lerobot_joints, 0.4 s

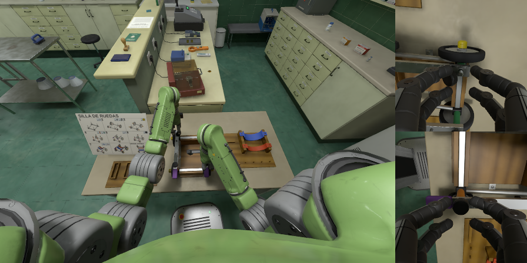R joints -23 -47 76 88 112 157 138, 340 -88 172, 0 0 -100, 100 -5 0, 26, tips 19 -21 147, 18 21 147, -18 20 146, -18 -21 147. L joints -17 12 53 43 128 138 -39, 564 51 171, 0 0 -100, 100 -5 0, 24, tips 18 20 147, 18 -20 147, -18 -20 147, -18 20 147. Torso joints 807. Base. Head -8 56. Camera 103 -10 814, 55 -8 -83, -14 -99 0
{"right_j1.pos": -23.0, "right_j2.pos": -46.9, "right_j3.pos": 75.7, "right_j4.pos": 87.5, "right_j5.pos": 112.4, "right_j6.pos": 156.8, "right_j7.pos": 138.5, "right_grip.pos": 20, "right_thumb_x.pos": 18.6, "right_thumb_y.pos": -20.8, "right_thumb_z.pos": 146.8, "right_index_x.pos": 18.4, "right_index_y.pos": 20.8, "right_index_z.pos": 146.6, "right_middle_x.pos": -18.4, "right_middle_y.pos": 20.5, "right_middle_z.pos": 146.4, "right_ring_x.pos": -18.4, "right_ring_y.pos": -20.7, "right_ring_z.pos": 146.6, "left_j1.pos": -16.9, "left_j2.pos": 12.0, "left_j3.pos": 53.0, "left_j4.pos": 43.0, "left_j5.pos": 127.5, "left_j6.pos": 138.0, "left_j7.pos": -38.6, "left_grip.pos": 19, "left_thumb_x.pos": 18.4, "left_thumb_y.pos": 20.1, "left_thumb_z.pos": 146.7, "left_index_x.pos": 18.4, "left_index_y.pos": -19.9, "left_index_z.pos": 146.7, "left_middle_x.pos": -18.4, "left_middle_y.pos": -20.3, "left_middle_z.pos": 146.8, "left_ring_x.pos": -18.4, "left_ring_y.pos": 20.2, "left_ring_z.pos": 146.8, "t1.pos": 807.5, "forward.pos": 0.0, "left.pos": 0.0, "turn_left.pos": 0.0, "pan.pos": -8.0, "tilt.pos": 56.1}

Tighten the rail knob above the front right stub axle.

{"right_j1.pos": -23.1, "right_j2.pos": -51.8, "right_j3.pos": 82.3, "right_j4.pos": 82.1, "right_j5.pos": 120.4, "right_j6.pos": 147.6, "right_j7.pos": 106.5, "right_grip.pos": 20, "right_thumb_x.pos": 18.6, "right_thumb_y.pos": -20.6, "right_thumb_z.pos": 146.7, "right_index_x.pos": 18.4, "right_index_y.pos": 20.1, "right_index_z.pos": 146.7, "right_middle_x.pos": -18.4, "right_middle_y.pos": 21.1, "right_middle_z.pos": 146.3, "right_ring_x.pos": -18.4, "right_ring_y.pos": -20.2, "right_ring_z.pos": 146.4, "left_j1.pos": -16.8, "left_j2.pos": 14.4, "left_j3.pos": 44.9, "left_j4.pos": 50.0, "left_j5.pos": 125.5, "left_j6.pos": 140.7, "left_j7.pos": -1.7, "left_grip.pos": 19, "left_thumb_x.pos": 18.4, "left_thumb_y.pos": 20.0, "left_thumb_z.pos": 146.2, "left_index_x.pos": 18.4, "left_index_y.pos": -20.3, "left_index_z.pos": 146.8, "left_middle_x.pos": -18.4, "left_middle_y.pos": -20.6, "left_middle_z.pos": 146.9, "left_ring_x.pos": -18.4, "left_ring_y.pos": 20.5, "left_ring_z.pos": 146.8, "t1.pos": 810.2, "forward.pos": 0.0, "left.pos": 0.0, "turn_left.pos": 0.0, "pan.pos": -7.9, "tilt.pos": 56.1}
